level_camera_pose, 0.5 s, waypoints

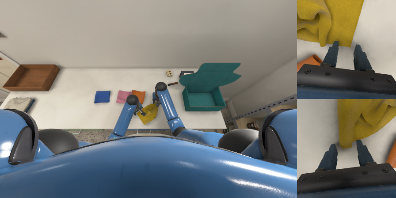R 75 774 368, -4 100 0, -100 -4 0, 48. L -93 781 278, 3 100 1, -81 3 -59, 38. Base. Head 0 63. Camera 801, 0 89 46, 100 0 0
R519694342496600500400496500048 L477695320503600501419503441038 B500500500 E500500

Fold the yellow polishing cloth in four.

R519697342 L477698320503600502419503441038
